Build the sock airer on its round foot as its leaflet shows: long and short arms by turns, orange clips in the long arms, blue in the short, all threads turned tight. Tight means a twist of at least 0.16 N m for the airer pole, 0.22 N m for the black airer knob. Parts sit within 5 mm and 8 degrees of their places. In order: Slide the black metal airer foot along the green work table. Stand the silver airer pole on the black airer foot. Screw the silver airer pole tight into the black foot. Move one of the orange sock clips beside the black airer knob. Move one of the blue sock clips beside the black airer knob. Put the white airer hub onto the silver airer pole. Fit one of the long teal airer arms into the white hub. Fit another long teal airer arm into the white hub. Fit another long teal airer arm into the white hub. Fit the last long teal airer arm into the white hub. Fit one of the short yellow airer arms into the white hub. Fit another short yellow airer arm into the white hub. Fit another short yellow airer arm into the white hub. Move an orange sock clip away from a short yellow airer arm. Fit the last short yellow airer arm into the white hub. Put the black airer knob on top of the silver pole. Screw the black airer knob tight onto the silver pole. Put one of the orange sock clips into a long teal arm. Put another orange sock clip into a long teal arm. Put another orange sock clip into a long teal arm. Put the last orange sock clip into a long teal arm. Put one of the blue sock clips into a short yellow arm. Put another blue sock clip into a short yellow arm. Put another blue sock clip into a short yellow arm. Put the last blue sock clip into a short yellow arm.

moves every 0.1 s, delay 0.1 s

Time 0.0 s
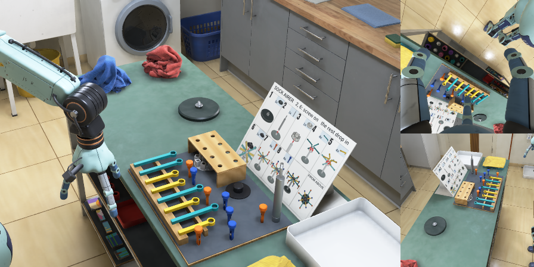C534 R441713497500600499443501582142t500418647i571541647m429541647e363625527

hold
R500496500
R501488501e500489500
R501481501e500478499
R503478501500500499500e501473498
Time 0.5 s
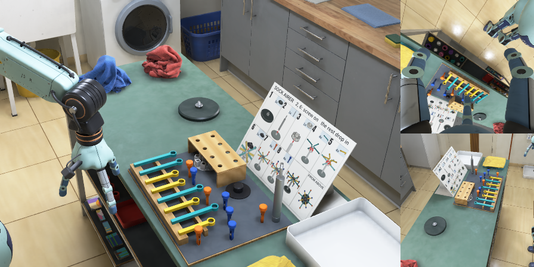C534 R441709497500600499443501582142t500418647i571541647m429541647e363624527

R502483501500500500500e501475497
R498489499e501482498
R497497498
R498502499500500501500
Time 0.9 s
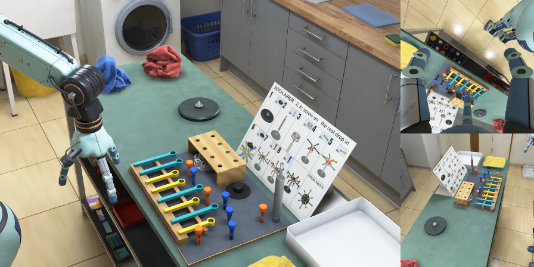C534 R442702497501600500443501582142t500418647i571541647m429541647e363613526

R498500499
hold
hold
hold
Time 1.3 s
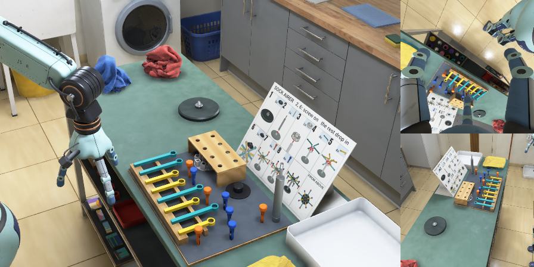C534 R441702497500600500443500582142t500418647i571541647m429541647e363614526

B502502499
B504506499
B507510498
B509514497
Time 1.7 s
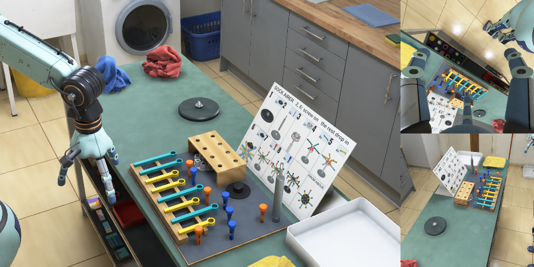C534 R441703498500600500443500582142t500418647i571541647m429541647e363614527

B512517496
B514520496
B516523495
B518526494
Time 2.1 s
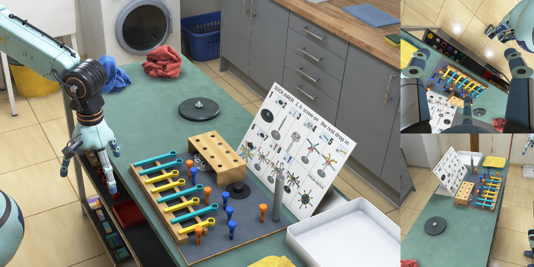C534 R441703507500600500444500583142t500418647i571541647m429541647e363614535

B520529493
B521531493
B523533493
R500500500 B524534493
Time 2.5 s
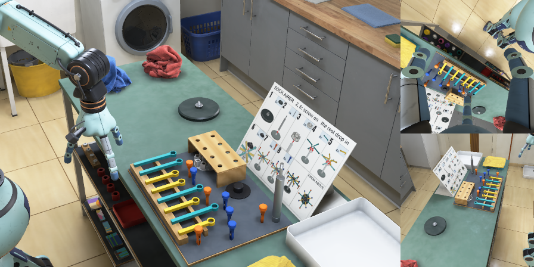C534 R440702521500600500446500584142t500418647i571541647m429541647e363614550

B525536492
B525537492
B526537492
B527538491
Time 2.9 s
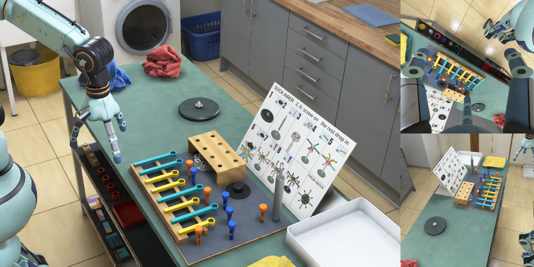C534 R440703538500600500448500585142t500418647i571541647m429541647e364614568

B527538491
B526538492
B525537492
B525536492
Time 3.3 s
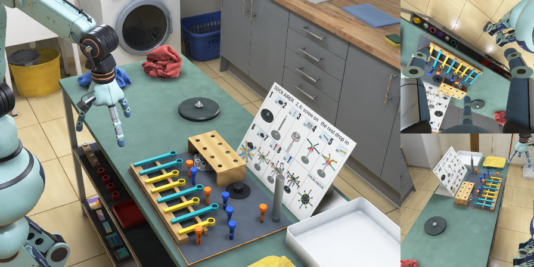C534 R440702556500600500450500587142t500418647i571541647m429541647e365614589

B524535492
B523532493
B521530493
B519528494
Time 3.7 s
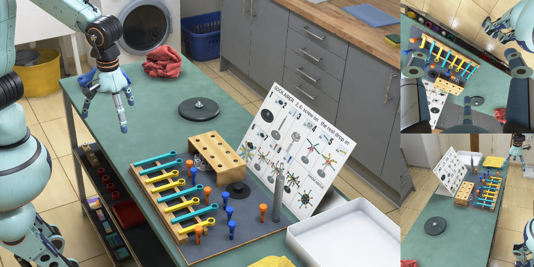C534 R441702572500600500452500588142t500418647i571541647m429541647e367614606

B518526494
B516523495
B513520496
B511516497
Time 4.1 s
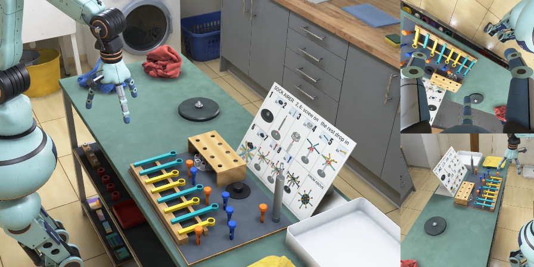C534 R442702583500600500454500589142t500418647i571541647m429541647e368614620

B509512497
B506509498
B504506499
hold
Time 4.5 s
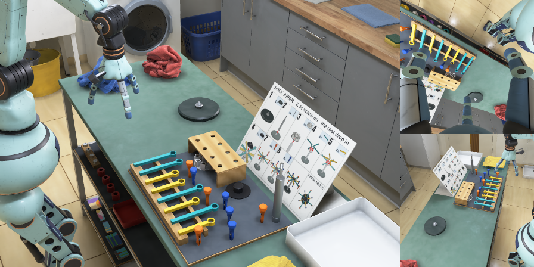C534 R442703589500600500454500589142t500418647i571541647m429541647e369614627

hold
hold
hold
hold
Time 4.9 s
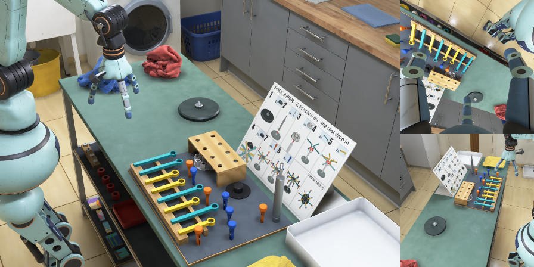C534 R442703588500600500454500589142t500418647i571541647m429541647e369614628

Rt500503499i498499499m502499499
Rt500510503i488493504m512493504
Rt500531508i479488506m521488506
Rt500531506i479488505m521488505
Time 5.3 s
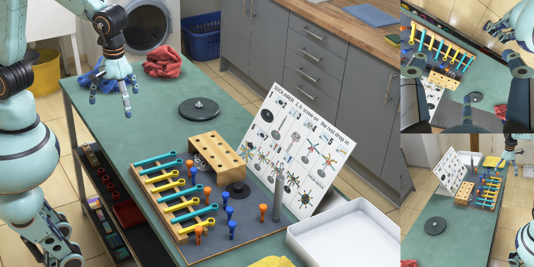C534 R442703589500600500454500589134t500425648i565537648m435537648e369614628

Rt500531504i479488503m521488503
Rt500522500i479488501m521488501
Rt500518498i479488499m521488499
Rt500512497i480489497m520489497
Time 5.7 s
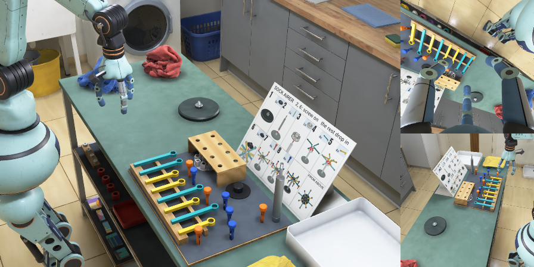C534 R442703589500600500454500589069t500462654i539522653m461522653e369614628

Rt500511495i486492496m514492496
Rt500511495i490494496m510494496
Rt500508496i493496497m507496497
hold
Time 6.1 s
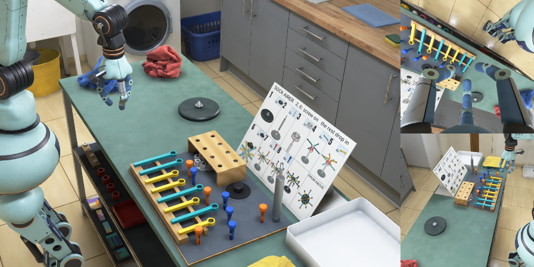C534 R442702589500600500454500589032t500477648i521512648m479512648e369614628

R501501502t500501499i498499499m502499499
R504505510500501500500
R509511520500502500500
R515518532501504500500
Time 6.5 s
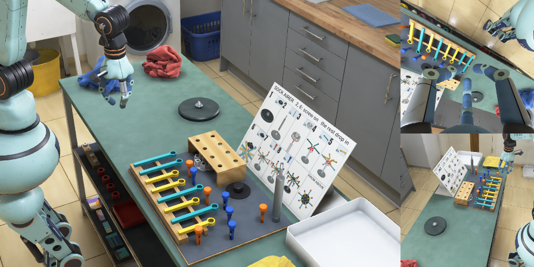C534 R444704592500600500455500590026t500479647i518511647m482511647e369614628

R520523542501505500500
R522526548500506500500
R523527551500506500500
R523526551501506499500
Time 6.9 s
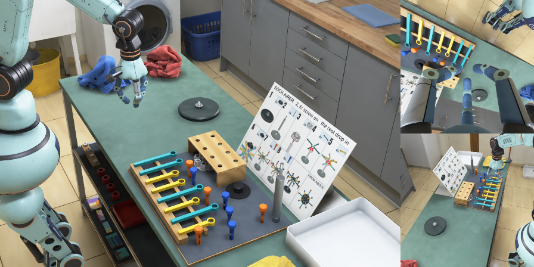C534 R452714610499600499462500593026t500479647i518511647m482511647e375615630

R523527550501506499500
R523527550501506499500
R523527550501506500500
R523526550501506500500
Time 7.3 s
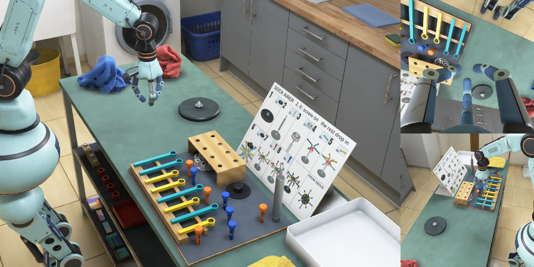C534 R462726633500600500471500596026t500479647i518511647m482511647e386619634

R523526550501506499500
R523527549501506499500
R523527550501506499500
R524527551501506499500
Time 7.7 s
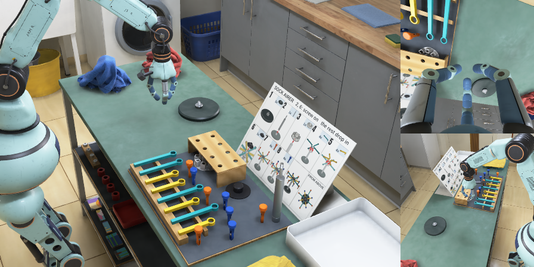C534 R472738654499600500480500598026t500479647i518511647m482511647e399627642

R524526550501506499500
R523527550501506500500
R523527550501506500500
R524527550501506499500
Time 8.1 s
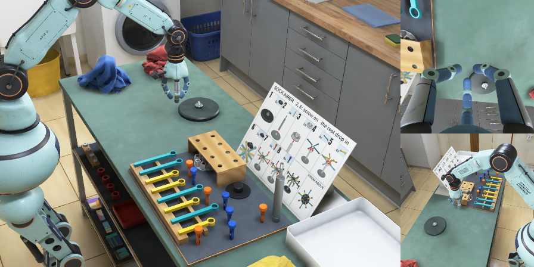C534 R482750677499600500488500599026t500479647i518511647m482511647e411639652

R524527550501506499500
R523527549500506499500
R523527549500506499500
R523526549501505499500
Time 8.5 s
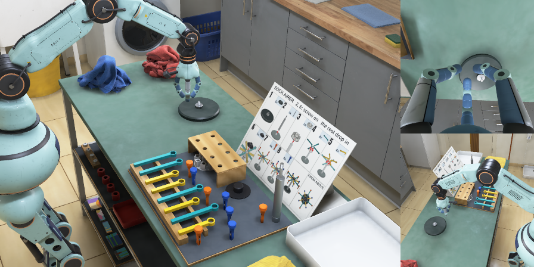C534 R492762698499600499497501600026t500479647i518511647m482511647e421656665

R522525547501505499500
R518520537501505499500
R513514525
R507507513
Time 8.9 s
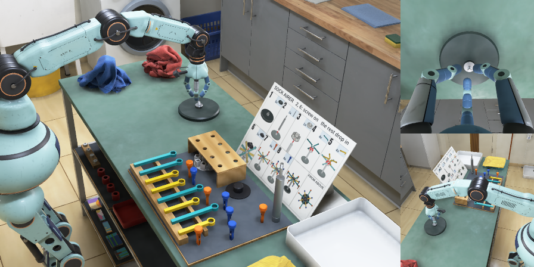C534 R500771716500600499505501600026t500479647i518511647m482511647e427680675

R503503504501501500500
hold
hold
hold
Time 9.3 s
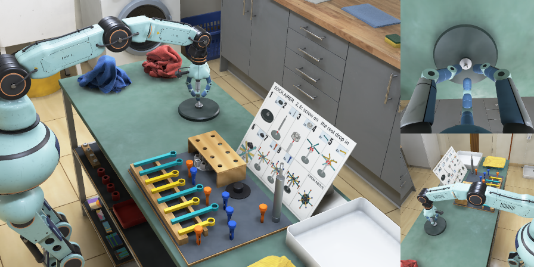C534 R501773719500600500506500600026t500479647i518511647m482511647e428688677

R501504499500500499500
R502508498500499499500
R502513498
R501515499
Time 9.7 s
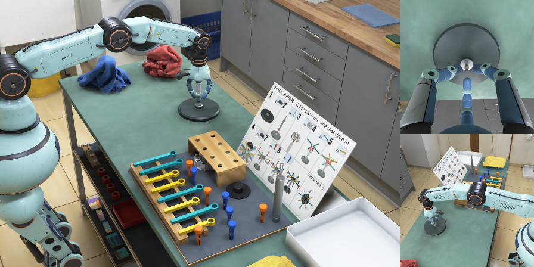C534 R502775718501600500505500600026t500479647i518511647m482511647e429688677

R500512500
R500507501
hold
R500501500
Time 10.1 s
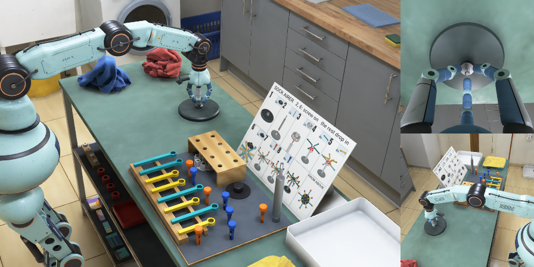C534 R502779718500600500505500600026t500479647i518511647m482511647e429691677

hold
hold
R500500500500501500500t500505500i495497499m505497499
hold
Rt500505500i495497500m505497500
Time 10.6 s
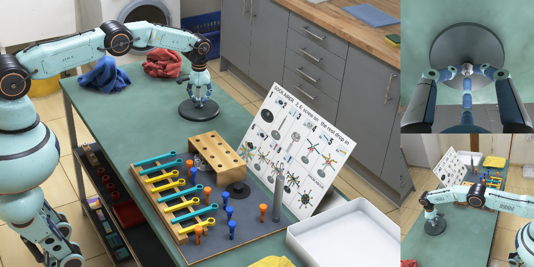C534 R502779718501600500506500600022t500481647i516510647m484510647e429691677

Rt500505500i496498500m504498500
Rt500505500i496498500m504498500
Rt500505500i495497500m505497500
Rt500505500
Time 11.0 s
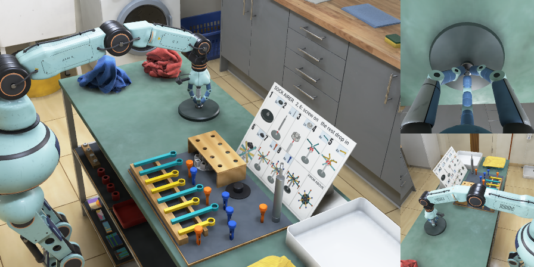C534 R502779718501600500506500600010t500487647i511507647m489507647e429691677

Rt500499500m504497500
Rt500499499i500500499
R500501500500499500500t500513493i484491490m515491490
Rt500525486i472484478m527485478
Rt500524486i472484478m527485478
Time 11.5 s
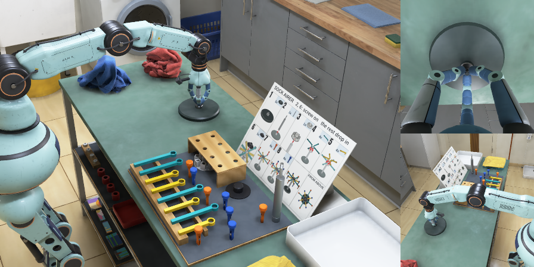C534 R502780718501600500505500600005t500488646i510506647m492504647e429691677

Ri473483478
R495500498m526485478
R488500495
R478500490t500524485i472480475m531483473
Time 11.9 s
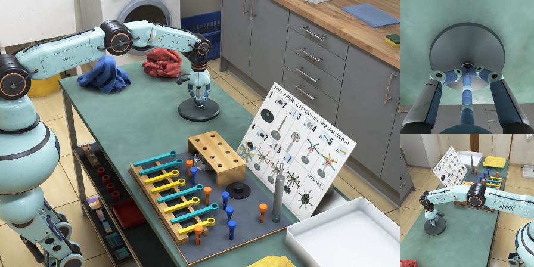C534 R502780718501600501505499600003t500491646i507506646m492505646e429690677

R468500484t500526481i469479470m535480468
R462499481t500527479i468477466m538479464
R462500481
R463500482
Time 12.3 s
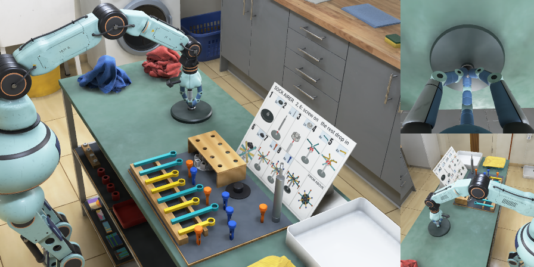C534 R491780713502600501505499600003t500493645i505508645m490506647e425673675

R462500481t500527480i468476466
R462500481
R462500481499501502500
R462500481
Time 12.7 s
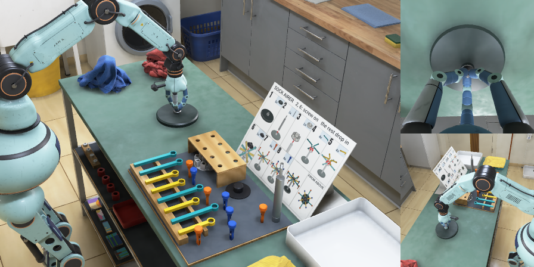C534 R477780706502600501505499600003t500493645i505508645m490505647e419659672

R462500480
R462500481
R461500481
R461500481
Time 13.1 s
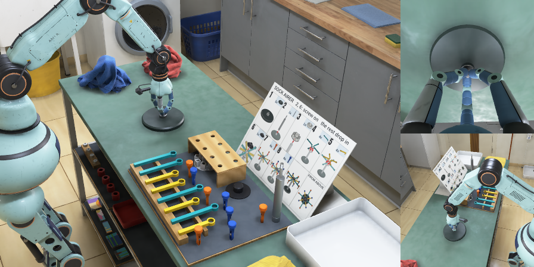C534 R463780699502600501505498600003t500493645i505508645m489505647e414650669

R463500481
R466501482
R470501485
R480500490
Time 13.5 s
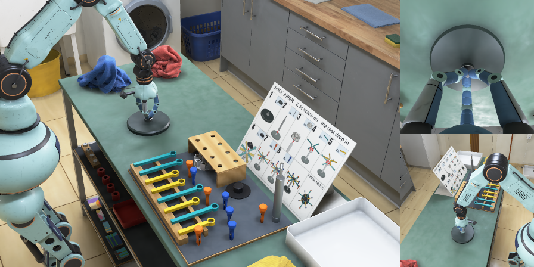C534 R449780692502600502505498600003t500493645i505509645m489505647e409643667

R489500495
hold
Ri469474466m539481464
hold
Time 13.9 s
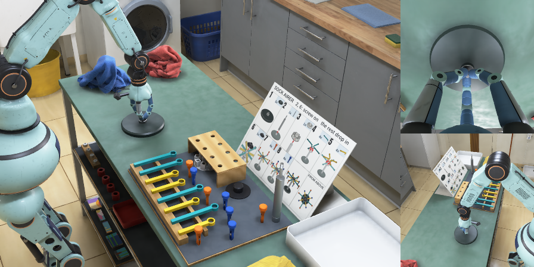C534 R445780690501600501505499600003t500493645i504509645m489505647e407641666

hold
R499499500500500500500
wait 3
R500500500500500500500
hold
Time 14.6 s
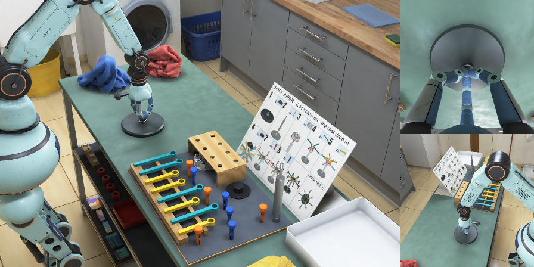C534 R446780690501600501505498600003t500493645i505508645m490505647e407641666

hold
hold
R497500499499500501500t500520487i475482478m530486478
R495501497t500506497i492493495m510495495
R495501497499500502500t500499500i501500500m499500500
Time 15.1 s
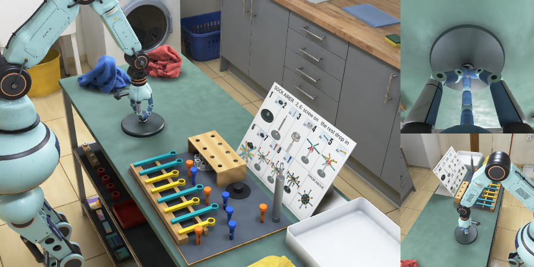C534 R445780690501600501506499600003t500493645i505508645m489505647e408641666

R496499498t500496500i503501500m498501500
R496493498500500500500t500494500i506502500m497502499
R497484498501500499500t500482501i519506500m488507498
R499474499t500483501i517505501m489508497
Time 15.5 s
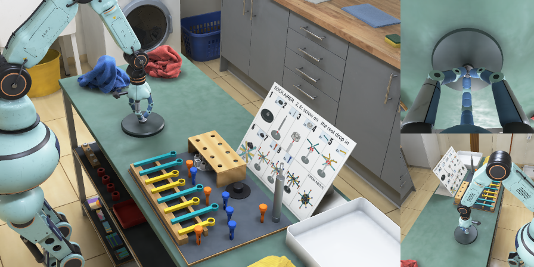C534 R444777689501600501506499600014t500488645i509510646m483509648e407640666

R500468500m491506499
R500471500m497502500
R500479500i502500500m501500500
R500489500m502499500
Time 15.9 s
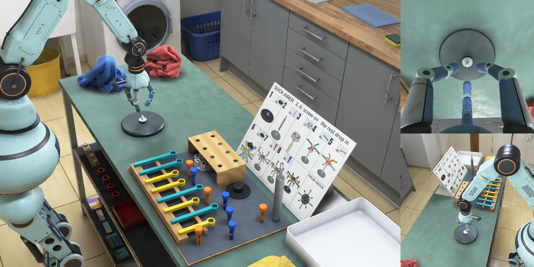C534 R444765689501600501506498600041t500473646i524515647m474515646e400633662

hold
R500500500
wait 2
B500498500
B500495500
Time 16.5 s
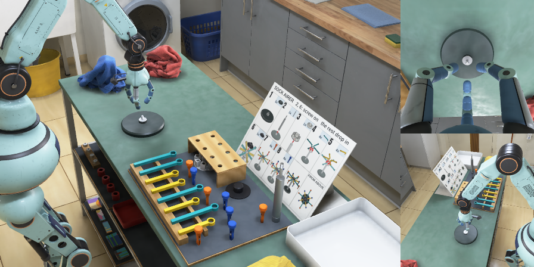C534 R444763689501600501506499600040t500472646i524514646m476514646e398631661

B500492500
B500489500
B500485500
B500482500
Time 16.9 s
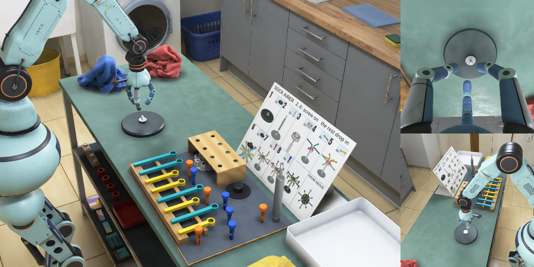C534 R446763686501600501506499600040t500472646i524514646m476514646e400631658

B500479500
B500477500
B501474500
B501472500
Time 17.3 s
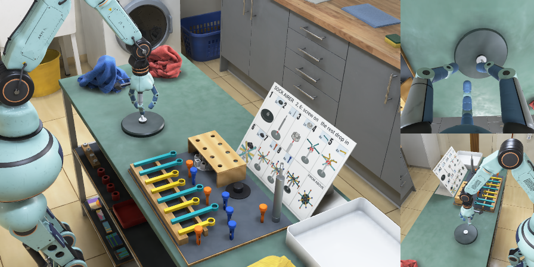C534 R450763678501600501506499600040t500472646i524514646m476514646e404631650

B500469501
B500467501
B500466500
B500464500
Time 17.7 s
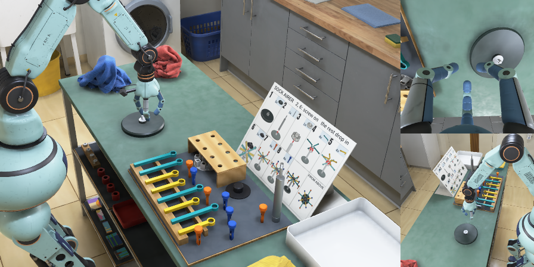C534 R456763666501600501506499600040t500472646i524514646m476514646e410631638

B501463500
B501463500
B500461500
B500461500
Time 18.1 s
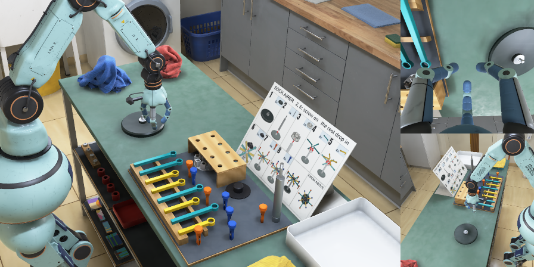C534 R464763652501600501506499600040t500472646i524514646m476514646e418631624

B500461500
B501462500
B501462501
B500463501
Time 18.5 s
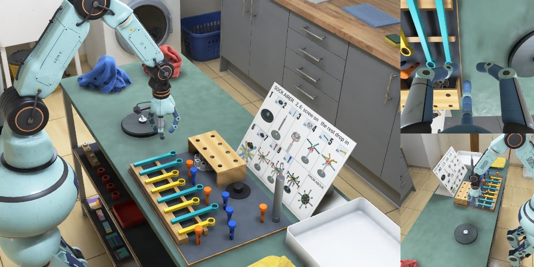C534 R471763637501600501506499600040t500472646i524514646m476514646e426631609

B500464500
B500465500
B501468500
B501469500
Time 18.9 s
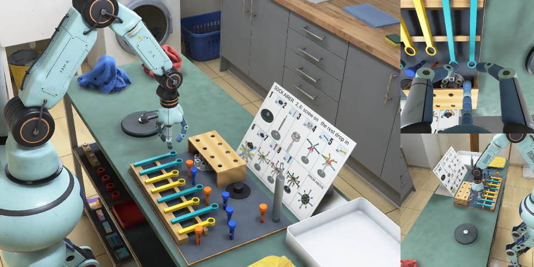C534 R479763623501600501505499600040t500472646i524514646m476514646e433631595

B500471500
B500474500
B500477500
B500479500
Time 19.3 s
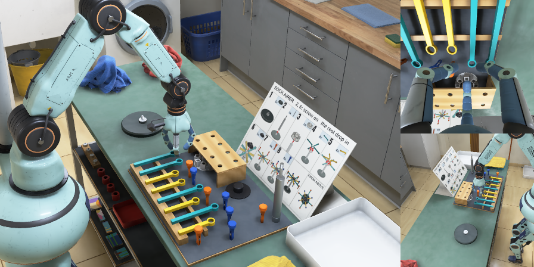C534 R485763612501600501505498600040t500472646i524514646m476514646e439631584

B500482500
B500486500
B500489500
B500492500
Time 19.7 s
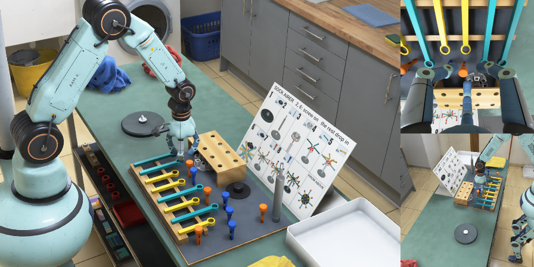C534 R488763605501600501505498600040t500472646i524514646m476514646e443631577

B500495500
hold
hold
hold
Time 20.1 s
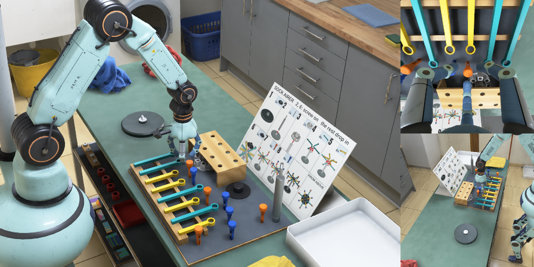C534 R489763602501600501505499600040t500472646i524514646m476514646e444631574

hold
hold
R508495494500496500500
R518488488500491500500
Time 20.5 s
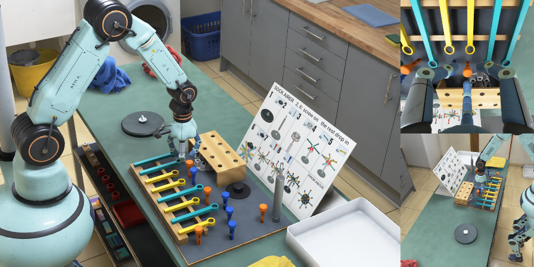C534 R489763603501600501505499600040t500472646i524514646m476514646e444631575

R529481481500485500500
R537476475500480500500
R541473471500478500500
R542473471499478500500
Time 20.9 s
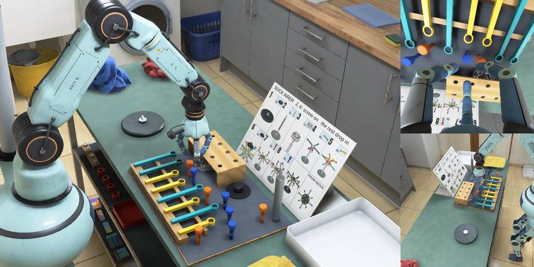C534 R501756595500600502484498599040t500472646i524514646m476514646e445631569

R543472471499477499500
R543472471499477499500
R542473471499477499500
R542473471500477499500
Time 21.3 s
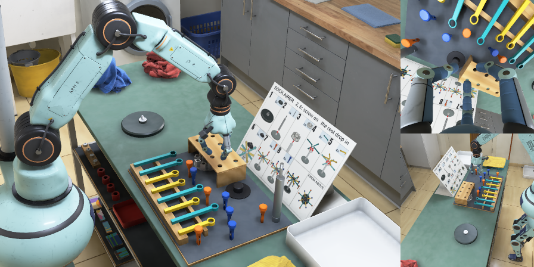C534 R520743582500600501452499587040t500472646i524514646m476514646e450632562

R542473471500478500500
R543473471499478500500
R544476471499478499500
R545479470500478499500
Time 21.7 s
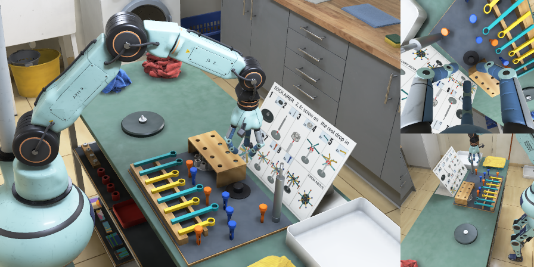C534 R539731569499600501425499566040t500472646i524514646m476514646e458638557

R546487469500477499500
R543498471500477499500
R531510479499484499500
R517517489499492499500
